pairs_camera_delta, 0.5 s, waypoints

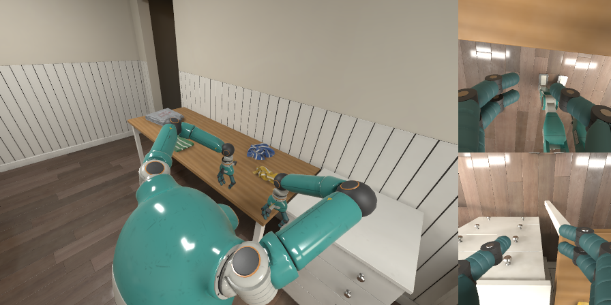R 210 319 903, -4 85 52, -74 -37 56, 57, tips 0 -37 145, 12 36 147, -12 36 147. L -16 187 1112, -4 85 52, 75 37 -55, 36, tips 0 27 145, 12 -26 146, -12 -26 147. Base. Camera 1666, 5 -85 -52

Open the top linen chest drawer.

R: position x=+38 y=+49 z=+16 rotation rx=+11.6 ry=+7.6 rz=-8.5 grip=+2 thumb thumb_x=+0 thumb_y=-2 thumb_z=+0 index index_x=+0 index_y=+2 index_z=+0 middle middle_x=+0 middle_y=+2 middle_z=+0 | L: rotation rx=-0.1 ry=+0.0 rz=-0.1 grip=+1 thumb thumb_x=+0 thumb_y=+0 thumb_z=+0 index index_x=+0 index_y=+0 index_z=+0 middle middle_x=+0 middle_y=-1 middle_z=+0 | base forward=+0 left=+0 turn_left=+0.0
